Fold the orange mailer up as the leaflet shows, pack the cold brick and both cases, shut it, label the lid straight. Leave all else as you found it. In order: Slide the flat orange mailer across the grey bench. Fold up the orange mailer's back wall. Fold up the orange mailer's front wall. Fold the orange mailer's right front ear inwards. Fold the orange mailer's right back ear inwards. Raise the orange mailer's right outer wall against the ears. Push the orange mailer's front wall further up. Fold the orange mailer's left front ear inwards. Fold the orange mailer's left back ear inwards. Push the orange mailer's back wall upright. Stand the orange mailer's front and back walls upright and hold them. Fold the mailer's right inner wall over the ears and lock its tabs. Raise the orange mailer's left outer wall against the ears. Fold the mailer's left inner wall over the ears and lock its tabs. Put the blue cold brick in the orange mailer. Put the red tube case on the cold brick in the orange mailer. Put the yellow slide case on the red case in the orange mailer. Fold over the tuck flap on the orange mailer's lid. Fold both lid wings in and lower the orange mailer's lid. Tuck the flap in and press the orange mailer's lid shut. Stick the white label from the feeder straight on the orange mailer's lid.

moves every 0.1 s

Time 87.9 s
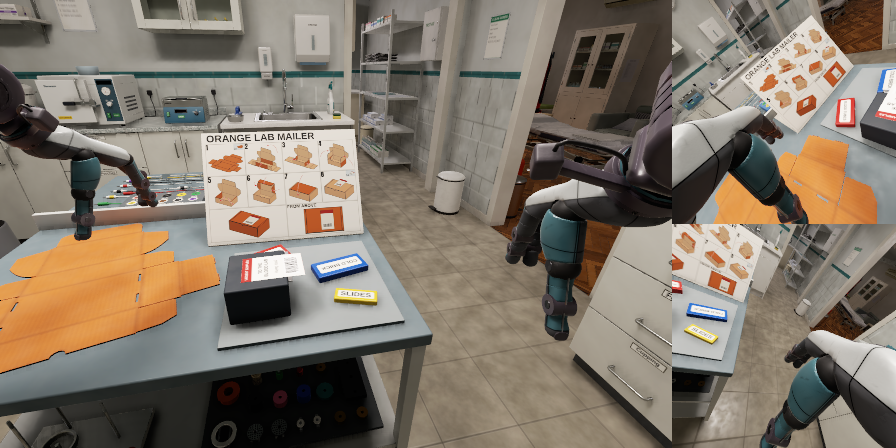C526 R564560331500600501523499597119t521486652i530630654m506630655e655539249 L399559381500600500477500403119t521513652i530370654m506370654e345575281 E514527

hold
R500498500 L500498500
R500493500e498501502 L500493500e498491498
R500487500e497499503 L500487499e497483497
R500482499e497494502 L500481499e498478497
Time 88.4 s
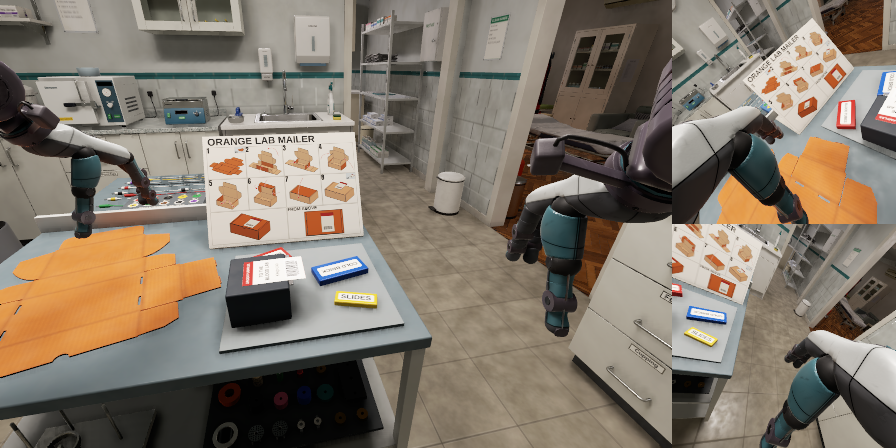C526 R564559331499600501523499597119t521486652i530630654m506630655e654542251 L399559382500600500477499403119t521513652i530370654m506370654e344575281 E514527

R500478499e497488501 L500477499e499477498
R500473500e496484502 L500472500501500500500e500474500
R500472500e496483502 L500473500e500475500
R499474500501500500500e497482501 L500475500e500476500
R500478500e498482499 L500478500e500479500
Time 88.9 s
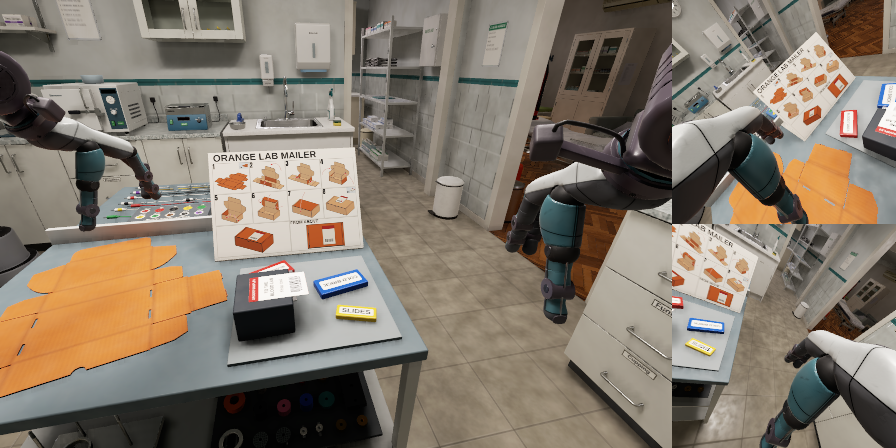C526 R565557334499600502523498597119t521486652i530630654m506630655e653545254 L400556384500600500477500403119t521513652i530370654m506370654e345573284 E514527

R500484500e498485499 L500482500e500482499
R500482500e498484500 L500481501e501482499
R500479500e498482500 L500479501e501479499
R500477500e498480499 L500477500e500478499
R500479500e498481499 L500479499e500480499
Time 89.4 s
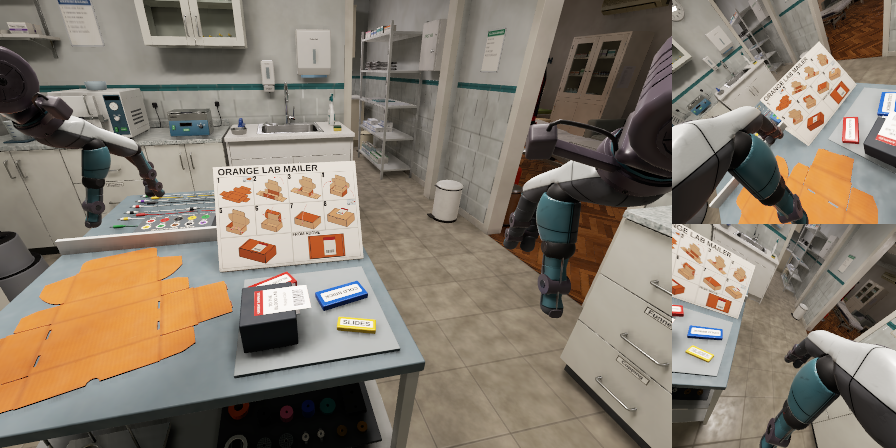C526 R565557336499600502523498597119t521486652i530630654m506630655e653546256 L400556387500600500477500403119t521513652i530370654m506370654e346572286 E514527

R500480500e498482499 L500481500e500481499
R500482500e498483498 L500482500e500482498
R500482500e498482498 L500481500e501481498
R500479500e498479497 L500479500e501479498
R500477500e498478497 L500477500e501477498
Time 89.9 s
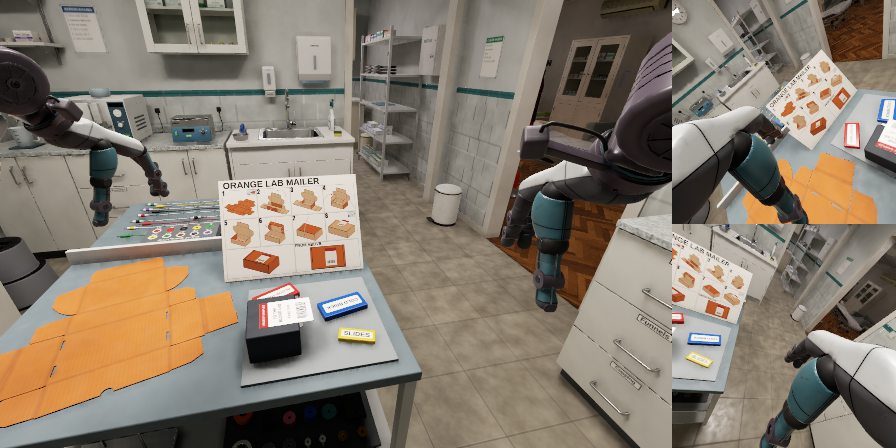C526 R566558339499600502523498597119t521486652i530630654m506630655e653548258 L401557390500600500477500403119t521513652i530370654m506370654e347573289 E514527

R500477499e498478497 L500477500e501476498
R500479500e498479496 L500479500e501477498
R500484500e498481495 L500483501e501479496
R500490501e498483494 L500490501e500482494
R500496501499500500500e498492496 Le499489495
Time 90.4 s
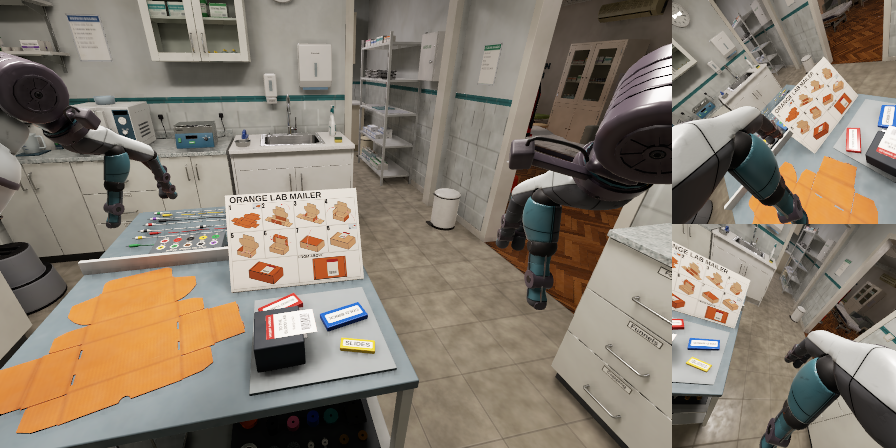C526 R567562345500600502523499597119t521486652i530630654m506630655e653551261 L402562395500600500477500403119t521513652i530370654m506370654e349576293 E514527

R500501501 L501502500499500500500
L501502501
hold
hold
R500498499
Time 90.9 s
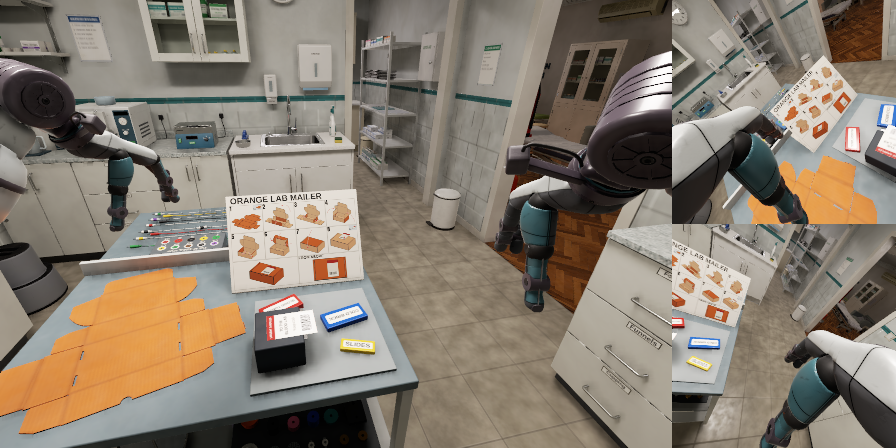C526 R567564345499600501523499597119t521486652i530630654m506630655e653552261 L402563396500600499477499403119t521513652i530370654m506370654e349576292 E514527

hold
B499503502
B497507505
B495511508
B494515511
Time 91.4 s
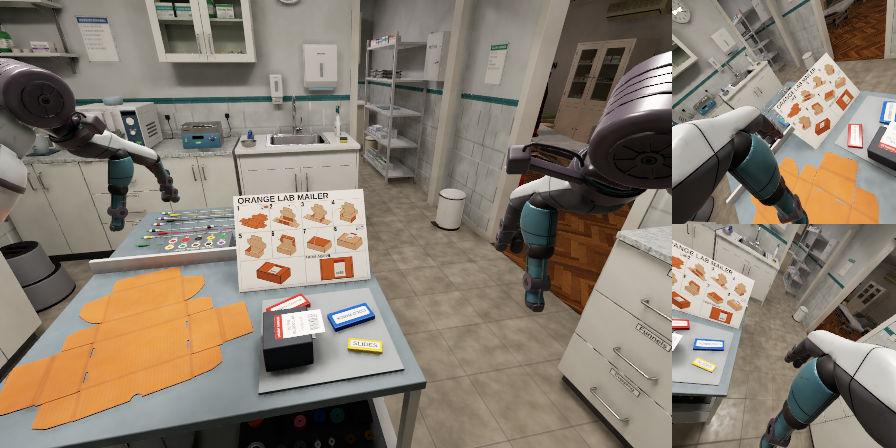C526 R567564345499600501523499597119t521486652i530630654m506630655e653552261 L402563396499600499477499403119t521513652i530370654m506370654e350576293 E514527

B492519514
B491522516
B489524518
B488527520
B487530523
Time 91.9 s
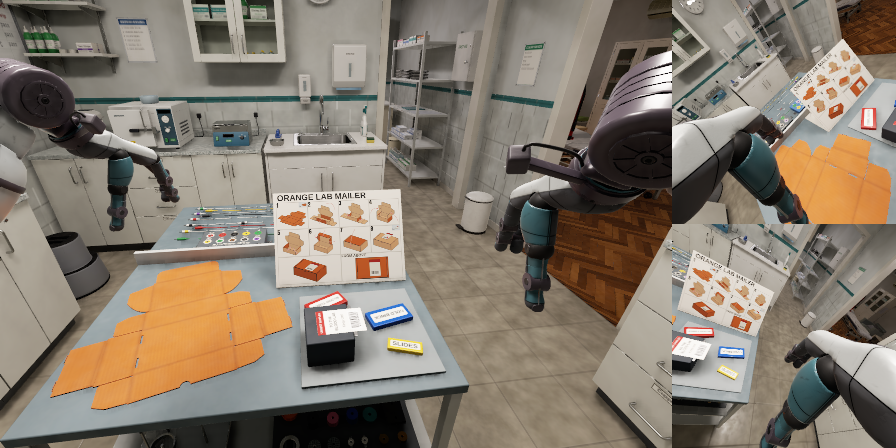C526 R567563345499600501523499597119t521486652i530630654m506630655e654552260 L402563396499600500477499403119t521513652i530370654m506370654e351576294 E514527

B486533524
B485535526
B484536527
B483537528
B483538528
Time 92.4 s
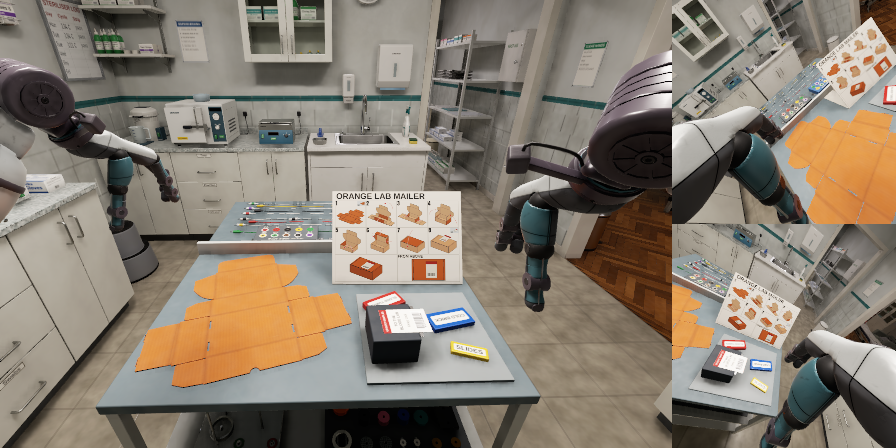C526 R568563345499600501523499597119t521486652i530630654m506630655e655552260 L402563396500600500477499403119t521513652i530370654m506370654e352576294 E514527

B483539529
B483540530
B483539529
B483538528
B483537528
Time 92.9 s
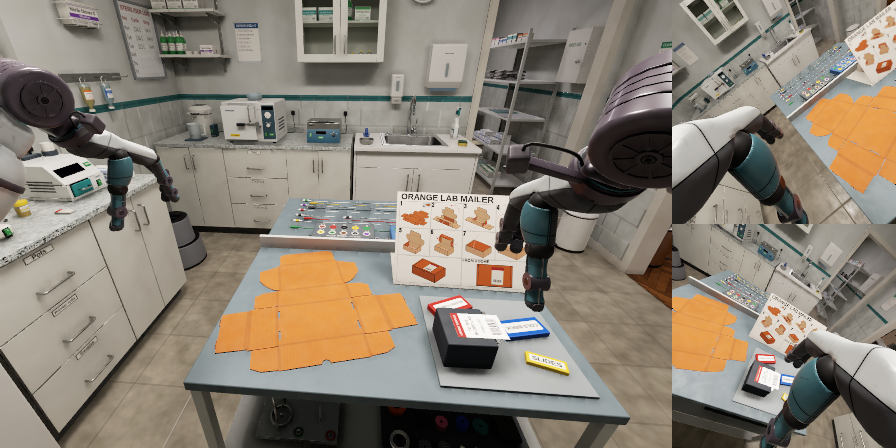C526 R568563345500600501523499597119t521486652i530630654m506630655e656552260 L402563396500600500477499403119t521513652i530370654m506370654e353576294 E514527

B484536527
R501500499 B485535526
B486533524
B487530522
B488527520
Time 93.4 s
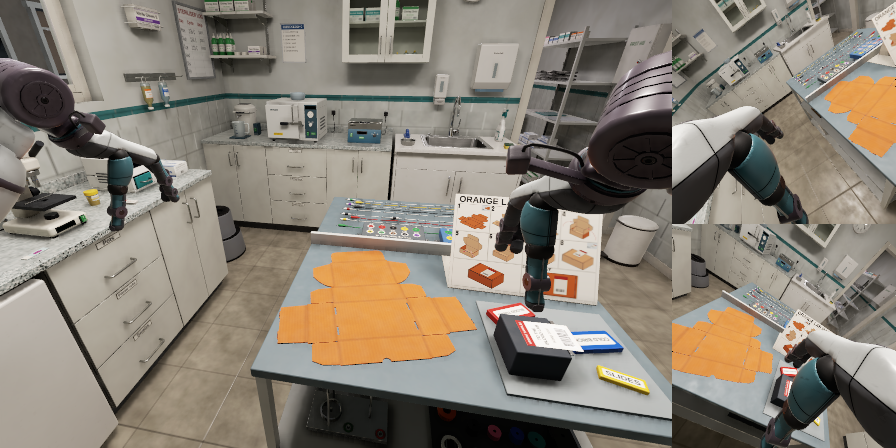C526 R568563345500600501523499597119t521486652i530630654m506630655e655552260 L402563396500600500477500403119t521513652i530370654m506370654e352576294 E514527

B490524519
B491521516
B492518513
B494515510
B496511508
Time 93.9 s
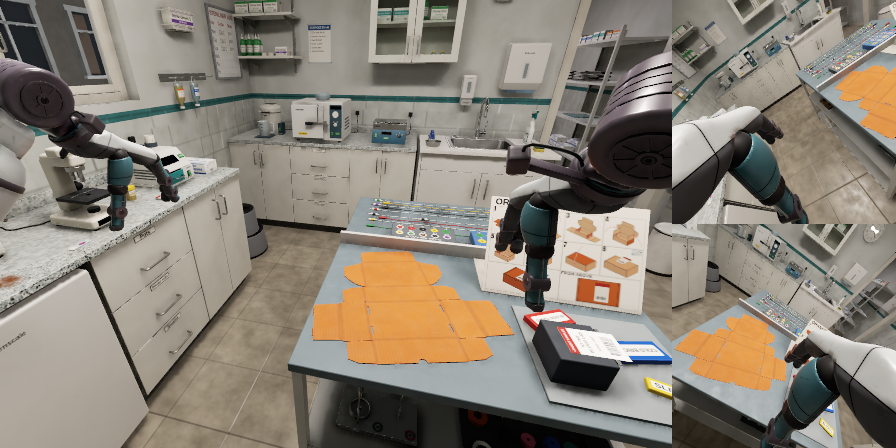C526 R568563345500600501523499597119t521486652i530630654m506630655e654552261 L402563396500600500477500403119t521513652i530370654m506370654e351576293 E514527

B497507505
hold
hold
hold
hold
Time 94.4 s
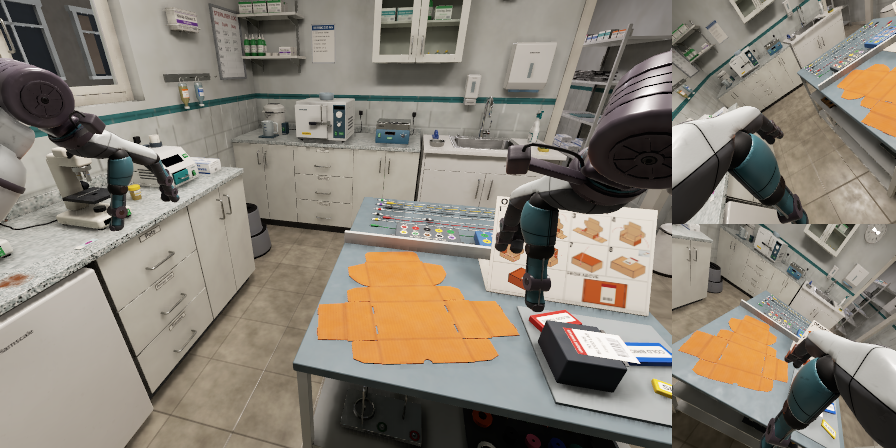C526 R568563345499600501523499597119t521486652i530630654m506630655e652552261 L402563396500600500477500403119t521513652i530370654m506370654e349576293 E514527

hold
hold
hold
hold
hold
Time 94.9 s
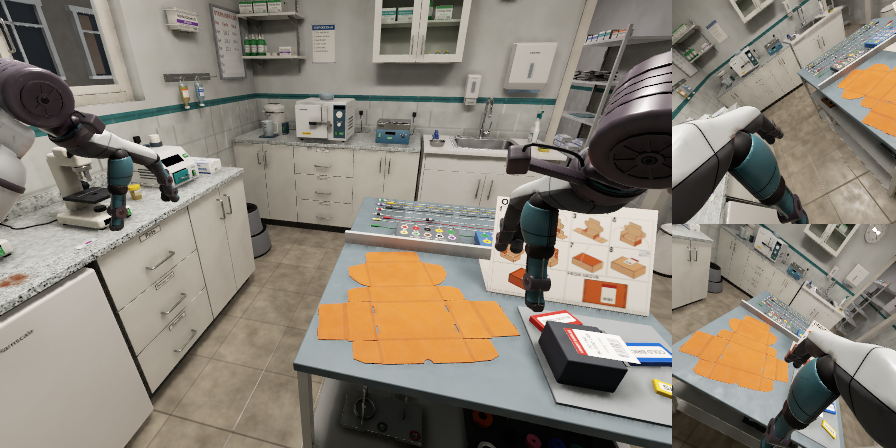C526 R568563345499600501523499597119t521486652i530630654m506630655e653552261 L402563396500600500477500403119t521513652i530370654m506370654e349576293 E514527

E494505
E475520
E454538
E444547
E455538
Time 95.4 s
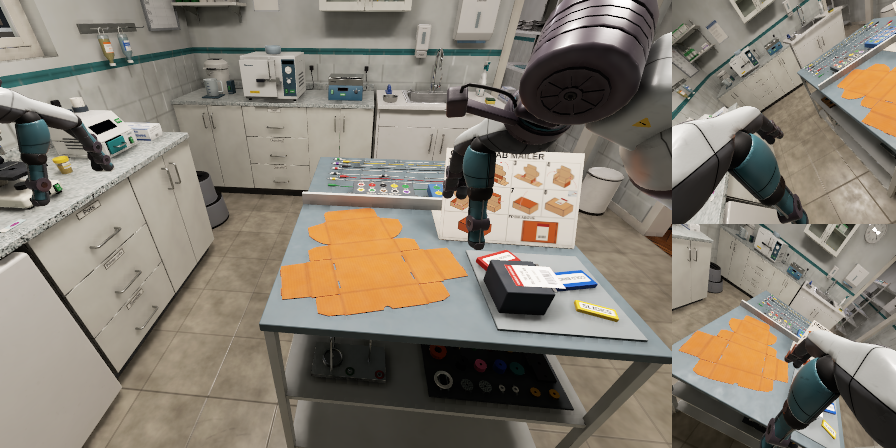C533 R550561355499600501509499600119t521486652i530630654m506630655e646549284 L379560381500600500491500400119t521513652i530370654m506370654e342573271 E505534

hold
hold
hold
hold
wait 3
Lt513492503i501494498m500498500
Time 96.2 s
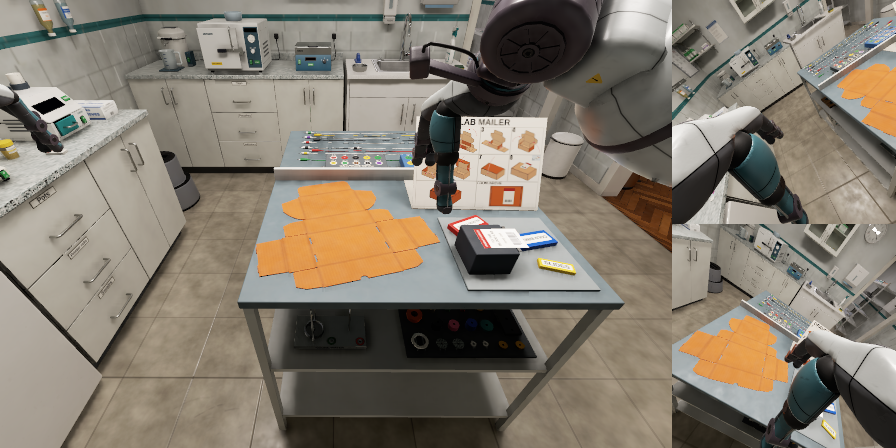C538 R538559359499600501500499600119t521486652i530630654m506630655e641548297 L366559370500600500500500400119t522513652i530370654m506370654e338571257 E500538

Lt553461499i502482492m500487498
Lt573424480i505464478m500462489
Lt554398454i506461470m500450477
Lt500398443i505471474m501466481
Lt477433459i503487486m501485488
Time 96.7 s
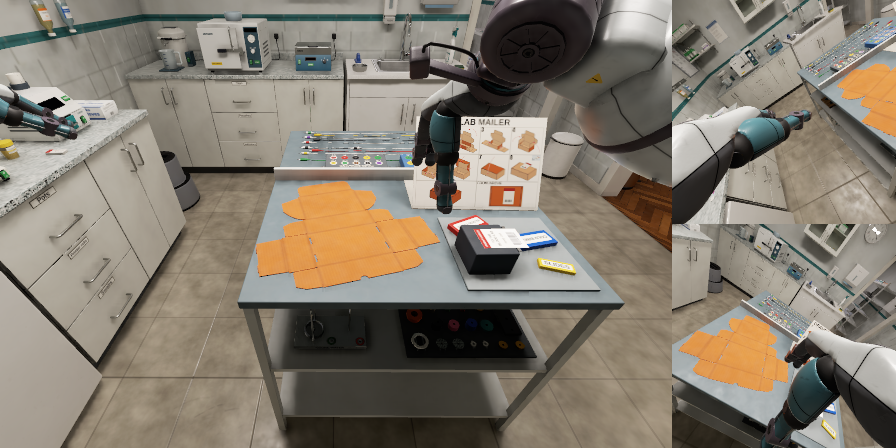C538 R538559359499600501500499600119t521486652i530630654m506630655e641548297 L366559370500600499500499400047t592391603i536327625m506318634e338571257 E500538

Lt479470481m500491491
Lt487490494i501496495
hold
Rt513508503i501506498m500502500 Lt496497498
Rt553539499i502518492m500513498 Lt494496497
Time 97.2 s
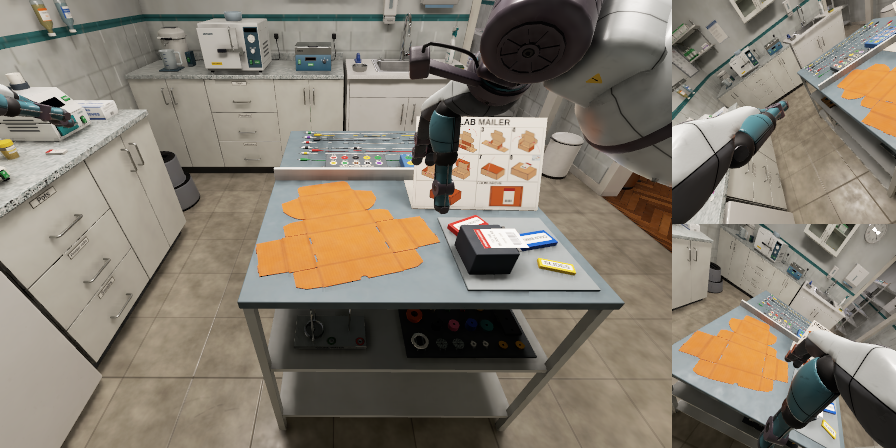C538 R538559359499600501500499600119t531491654i530633652m506632655e641548297 L366559370500600500500500400034t574372591i537325623m506311626e338571257 E500538

Rt573576480i505536478m500538489 Lt495497499
Rt554602454i506539470m500550477 Lt499500501
Rt500602443i505529474m501534481 Lt502502502
Rt475567459i503513486m501514489
Rm500509491 Lt501501500
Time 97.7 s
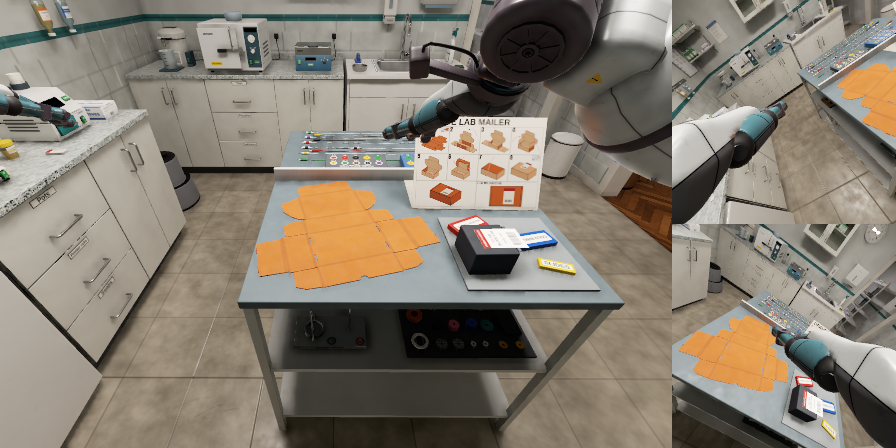C538 R538559359499600501500499600039t585618597i537674624m506682633e641548297 L366559370500600500500500400033t572372592i537325623m506311626e338571257 E500538

Rt488509496i501504495 Lt500501500
R499500499500500501500t495503499 L501501500t500499500
R482497495494501511500t498501500 L514515502501503500500
R462494490487502523500 L531533504503506499500
R449494487483502530500t500501499 L542546506503508499500
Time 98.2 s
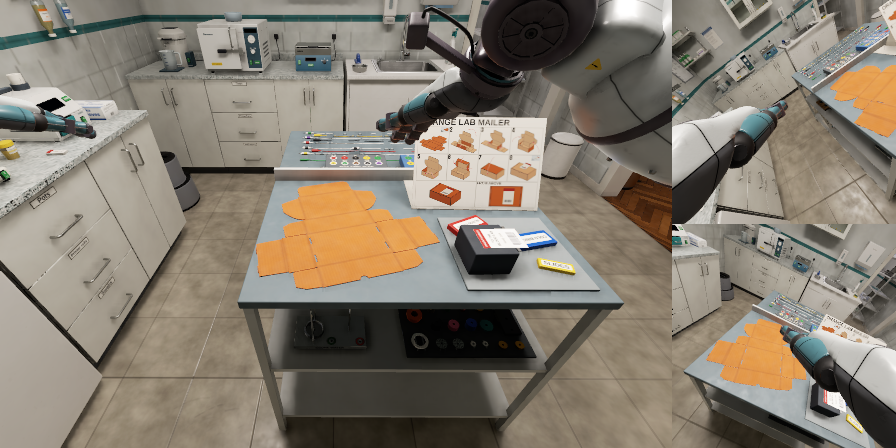C538 R527557356478597489500511599034t573628593i537675623m506689626e639550300 L374568371500600502495502400034t573372591i537325623m506311626e339575256 E500538

R446494486482503532500 L543547507503508499500t501500500
R446494485482503532500t499501499 L543546507503509499500
R447495484482503533500t501500500 L543545506504509499500t501501500
R450494486481504532500t499500500 L544545505504508499500t499500501
R454491489480504531500t501500500 L543545505504508498500t497499501
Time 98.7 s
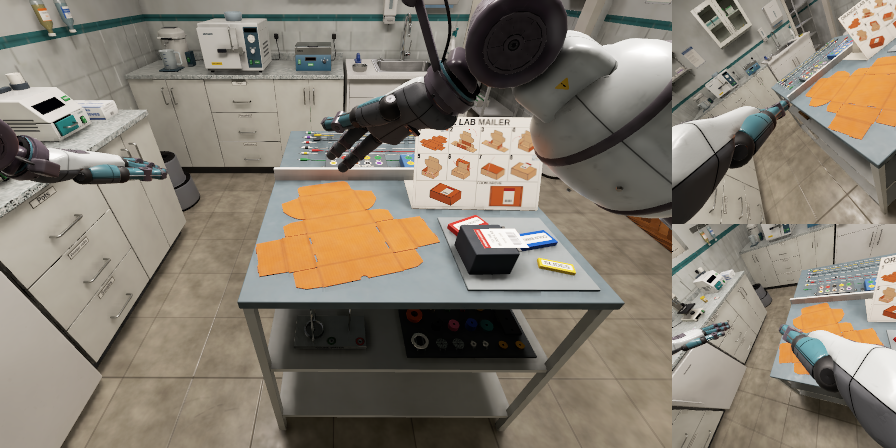C538 R497552347430562464490541591034t575627591i537675623m506689626e631566304 L398592374502600508479508402035t576373592i537325623m506311626e344590254 E500538

R462486494478505530500 L543545506504509498500t497499500
R471481499475506529500 L543547506503509499500t499500500
R480476503474506527500t499500500e489529497 L543546506503508499500
R485473505473506525500t498501500 L543545506504508499500t499499500
R486472505473506525500 L541545506504508499500
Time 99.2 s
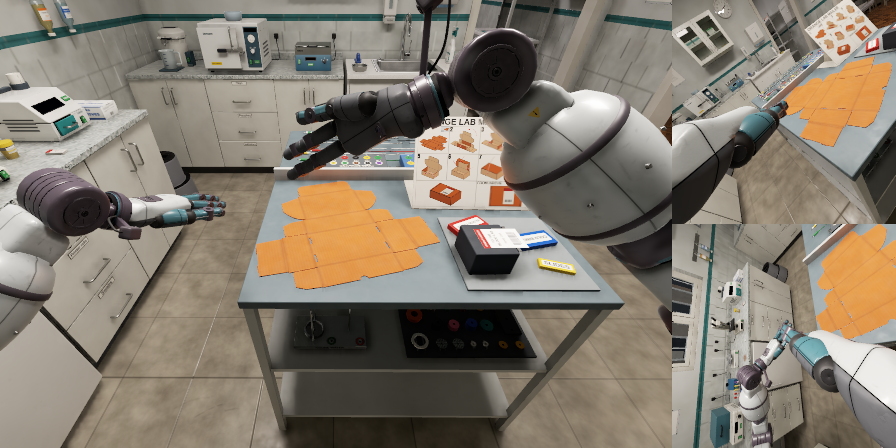C538 R484538347409503458471569567034t573628591i537675623m506689626e624583304 L420616378505599514465515408034t574372592i537325623m506311626e353605255 E500538

R485472505472506525500 L539544507503507499500
R485472506472506524500t500500501 L536544508503506499500
R486473506472506524500t501499500 L534543509503505499500
R490477509472506524500 L530542510502504499500
R496482514471505523500 L527540511501503499500
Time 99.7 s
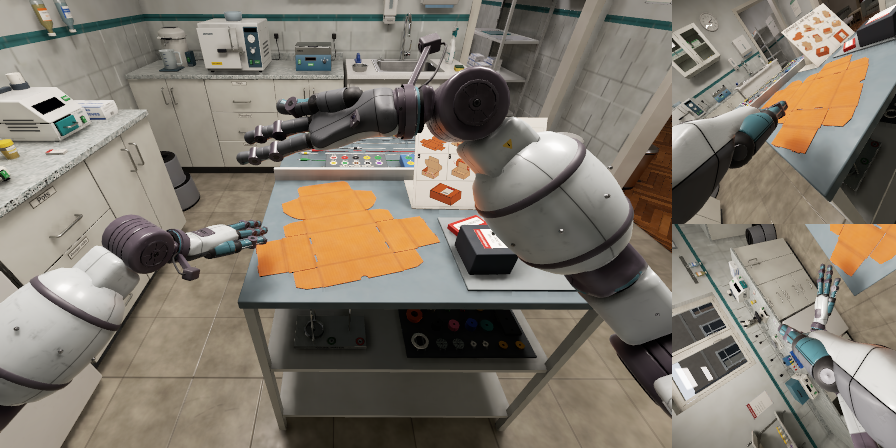C538 R478521352418447480443576533035t576626591i537675623m506689626e615598303 L439639383508598516456518412034t573372592i537325623m506311626e365619257 E500538

R503489521471504522500t496502500 L524539512
R508496527470504521500 L521538513
R512499531470504521500t499501500 L514526509
R513499532470504521500 L506510503
R513499531469503521500t499500500 L500500500
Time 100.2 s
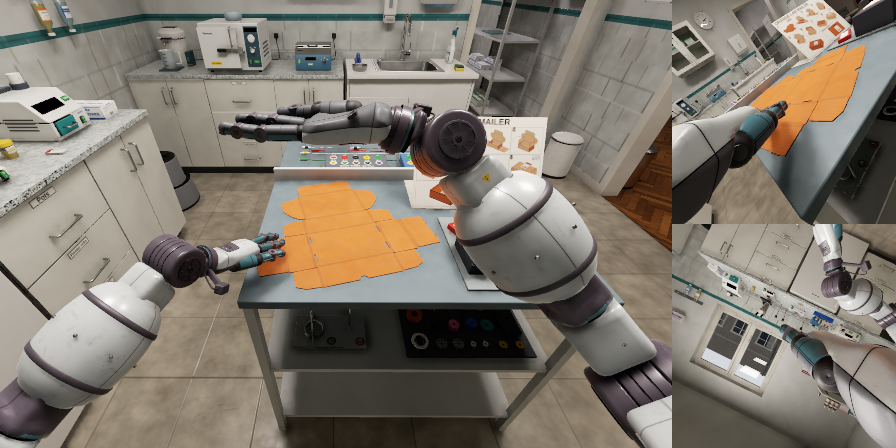C538 R484517369444420522418557499034t574628591i537675623m506689626e608610297 L446652387508598516455519412034t573372592i537325623m506311626e373626259 E500538

R512498531469503520500
R511500529473503518500
R511500525477503516500e525471505
R509502522478502514500e540448509
R511506520477502515500e545433510
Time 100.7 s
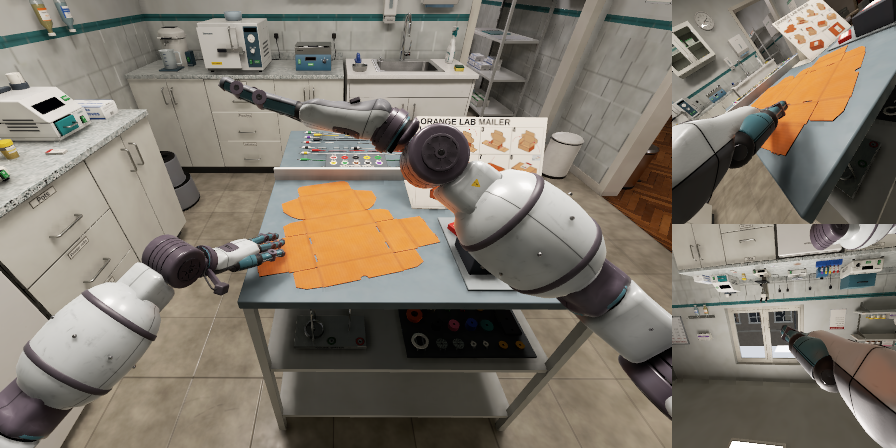C538 R491517385471426561404524483034t572628591i537675623m506689626e617600299 L446652387509598517456519412034t573372592i537325623m506311626e373626259 E500538

R513514521476503516500e536441507
R515524523474504517500e522462503
R515534524472504518500e510483500
R515541524470504519500e503498498
R515543523470504520500e498506498
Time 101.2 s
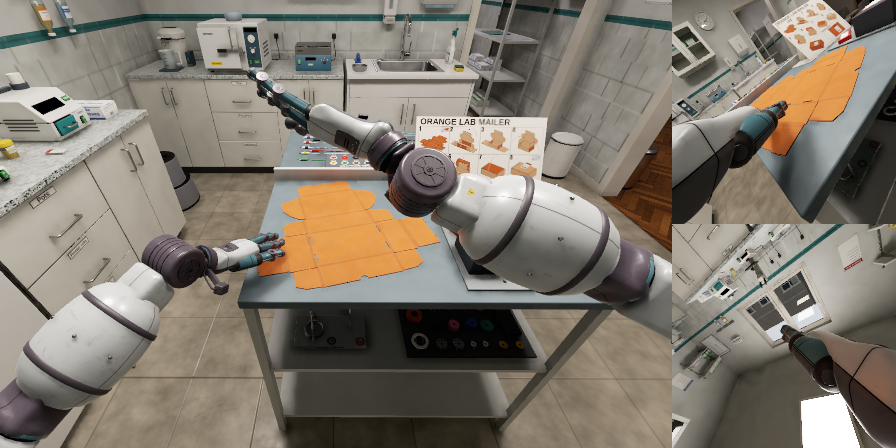C538 R500535398496460591402482488034t572628591i537675623m506689626e627585300 L446652387509598517456519412034t573372592i537325623m506311626e373626259 E500538

R515543523470504521500i500501498e496508499
R515543524470505521500e496507500
R515543523470505520500i500501498e496506501
R515543521470505520500i500501498e496505500
R513546515471506520500e496507500
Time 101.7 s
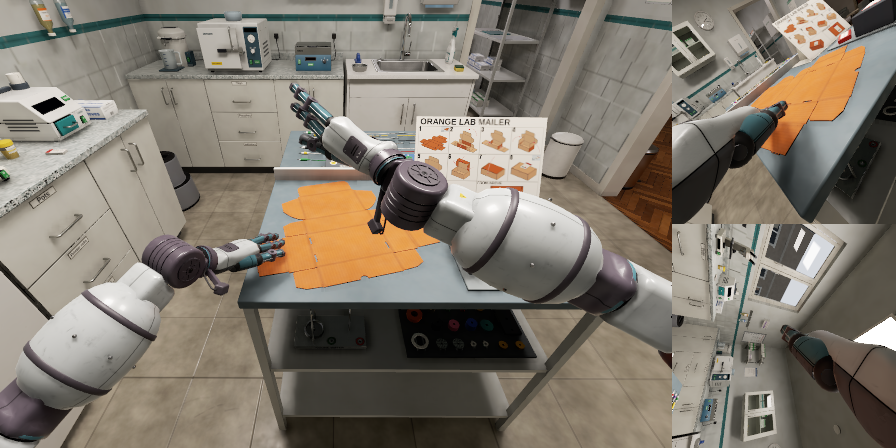C538 R508561411510515598417447516032t572628591i537672627m506689626e625589300 L446652387509598517456519412034t573372592i537325623m506311626e373626259 E500538

R511547507471508520500i500502498e495508500
R507553498471509518500i501505495
R504552490471510517500
R502556485471510517500i500504496e491517496
R503557484471511517500i500504495e492517495
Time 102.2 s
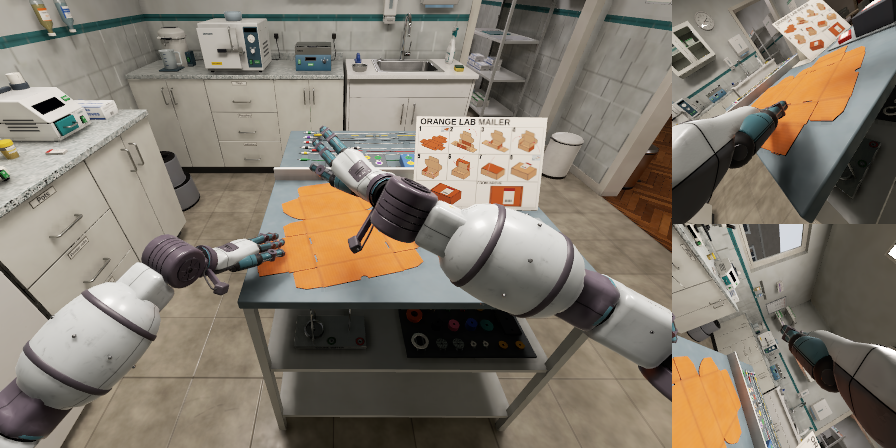C538 R512592406511566575442443559034t572628591i537676622m506689626e621596299 L446652387509598517456519412034t573372592i537325623m506311626e373626259 E500538

R503558484472511516500i500504495e491518495
R503559484472511515500i500501498e491519494
R501557486474510514500e491519493
R498554489477509513500i500499501e490518493
R493553491481507511500e488520494
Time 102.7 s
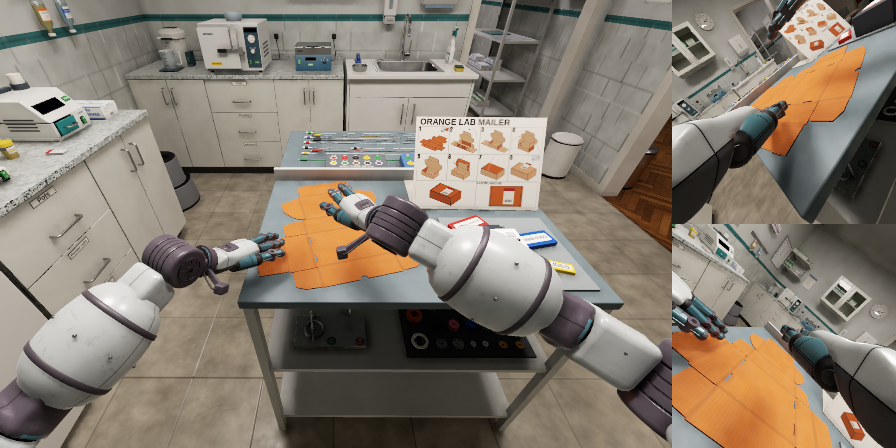C538 R511624397499594535468466589035t572628591i537678619m506689626e616606295 L446652387509598517456519412034t573372592i537325623m506311626e373626259 E500538

R489550493486505508500e486520495
R485547496491503505500e483520495
R480543499495502503500e480519497
R477542500e478519498
R474541500e477519498
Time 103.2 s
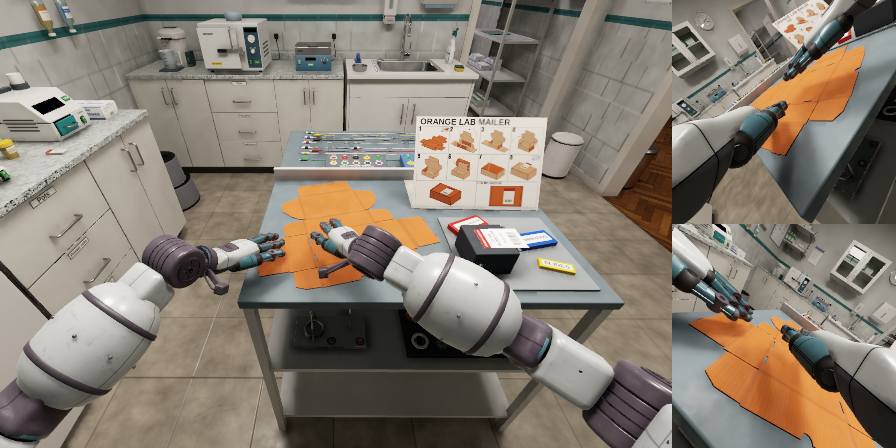C538 R501648396494597523475476594035t572628591i537677619m506689626e607617293 L446652387509598517456519412034t573372592i537325623m506311626e373626259 E500538

R480531500
R490514501
hold
hold
hold
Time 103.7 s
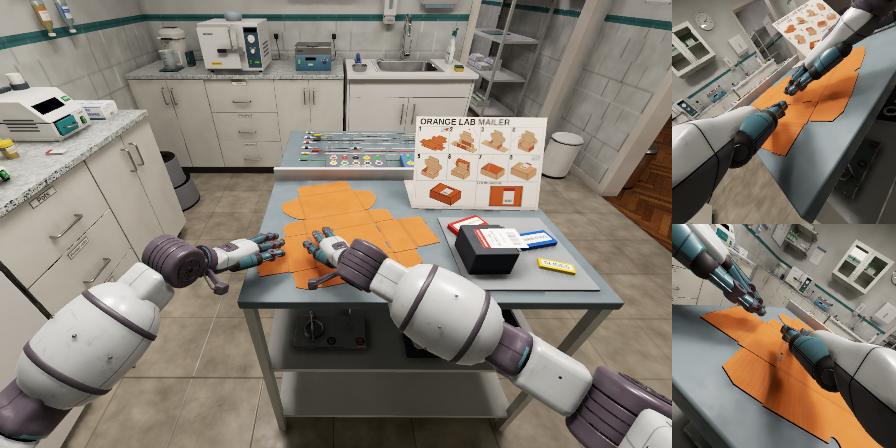C538 R497654396494597524475476594035t572628591i537677619m506689626e602620293 L446652387509598517456519412034t573372592i537325623m506311626e373626259 E500538

Re497505496
Re491514491
Re486521487
Re483523485
Re484519487
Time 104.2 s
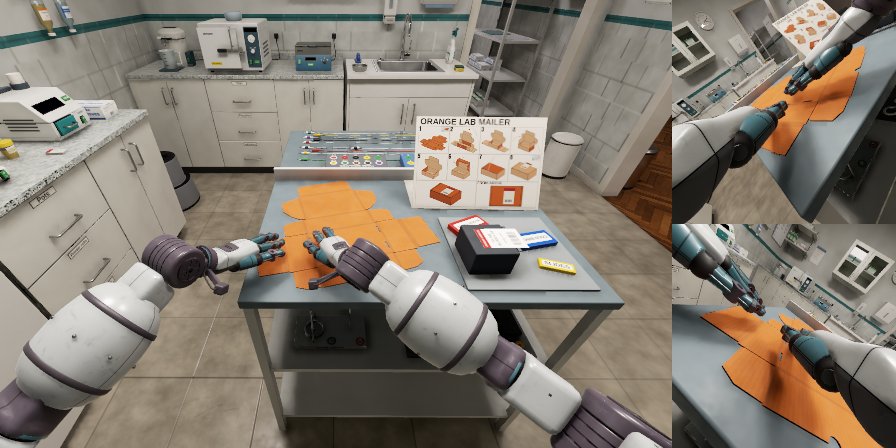C538 R497654396493597523474476594035t572628591i537677619m506689626e597628287 L446652387509598517456519412034t573372592i537325623m506311626e373626259 E500538

hold
hold
hold
hold
R501503499499500500500 L501506500
R502507498497501499500 L502512499
